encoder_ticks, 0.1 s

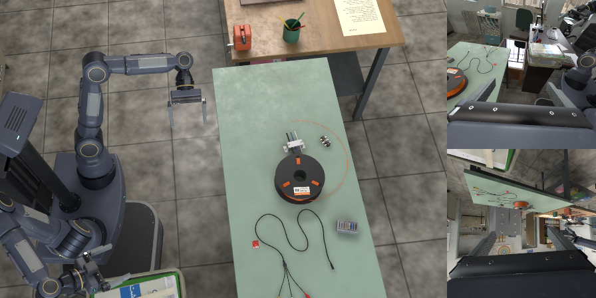R joints 36 -32 -15 114 43 82 80, 277 -319 1145, 73 52 -44, -61 79 -8, 110. L joints 16 15 0 80 42 91 81, 469 210 1120, 10 -88 -47, -99 -14 5, 110. Torso joints 432. Base. Camera 669 -703 2687, -4 46 -89, 100 3 -3
2454,1678,1876,3347,2541,2980,2961,110,2227,2224,2046,2957,2526,3081,2968,110,432,0,0,2048

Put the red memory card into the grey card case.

2454,1679,1877,3346,2541,2980,2963,110,2226,2225,2046,2955,2526,3081,2968,110,432,11,0,2060
